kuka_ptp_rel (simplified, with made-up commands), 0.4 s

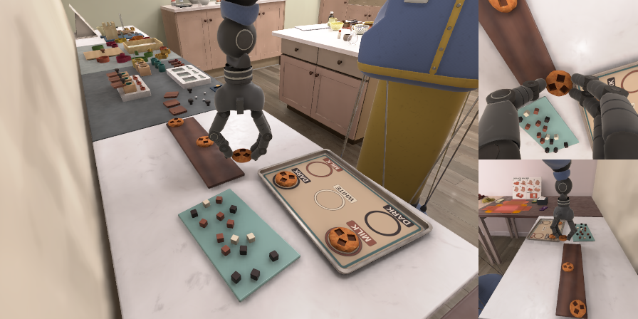R joints 109 38 -119 106 -70 9 23, 751 -228 854, 0 0 -100, -68 73 0, 44, tips 0 -34 176, 15 33 178, -15 32 178. Torso joints 620. Camera 1164 145 1219, -60 -55 -58, -66 75 -5

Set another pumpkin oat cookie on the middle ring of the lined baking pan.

PTP_REL {A1 -0.73, A2 -7.34, A3 2.13, A4 1.63, A5 0.92, A6 0.24, A7 -1.28}
GRIP(28.8)
SET_torso({t1 -2.1})
